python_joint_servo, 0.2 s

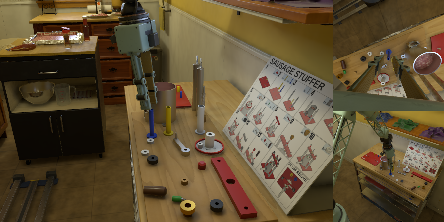R joints 1 31 115 -9 27 36, 742 -39 1012, 12 -7 -99, 49 87 0, 37. Torso joints 147. Base. Camera 656 -946 1378, 14 90 -41, 99 -16 -1
arm.servo_j([0.022, 0.536, 2.012, -0.150, 0.474, 0.625])
arm.gripper.move(0.037)
torso.move(0.147)
base.move(0.000, 0.000, 0.000)

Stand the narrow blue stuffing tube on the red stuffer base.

arm.servo_j([0.026, 0.577, 2.021, -0.166, 0.423, 0.639])
